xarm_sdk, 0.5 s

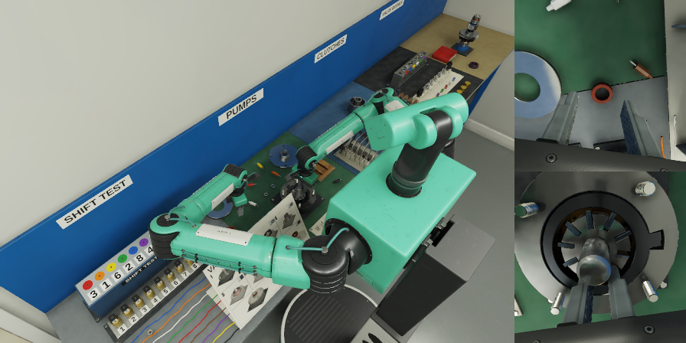R 464 -173 63, 0 0 -100, 100 5 0, 16. L 546 133 140, 0 0 -100, -94 34 0, 45. Base. Camera -68 572 1273, 47 -42 -77, -69 -73 -2
right.set_servo_cartesian([464.1, -173.0, 63.0, -180.0, -0.2, 93.0])
right.set_gripper_position(123)
left.set_servo_cartesian([545.6, 133.3, 140.3, -179.9, 0.2, -109.9])
left.set_gripper_position(351)
base.move(0.0, 0.0, 0.0)

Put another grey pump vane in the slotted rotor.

right.set_servo_cartesian([464.4, -172.9, 92.2, -179.9, -0.1, 93.2])
right.set_gripper_position(124)
left.set_servo_cartesian([546.1, 133.2, 140.0, -179.9, 0.2, -109.9])
base.move(0.1, -0.2, 0.0)
